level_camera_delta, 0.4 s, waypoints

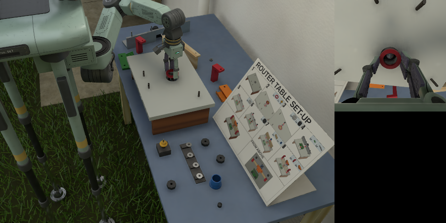R 27 871 1113, 0 100 0, -42 0 91, 52. Base. Camera 1030, 0 71 70, 100 -1 0

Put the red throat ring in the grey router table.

R500504500500500500495 B500500500
